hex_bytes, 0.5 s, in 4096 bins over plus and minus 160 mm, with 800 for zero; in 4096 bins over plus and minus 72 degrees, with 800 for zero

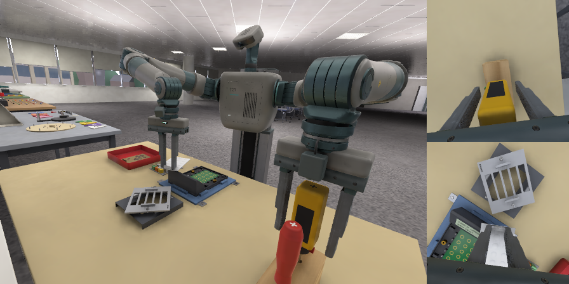R -144 273 651, -1 100 -1, -97 0 24, 29. L 175 245 295, 0 100 0, 74 0 -68, 77. Base. Camera 376, 1 27 96, 100 -5 0

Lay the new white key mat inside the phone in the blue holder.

572566A197F5800A49FFF801804802800800800664800800800
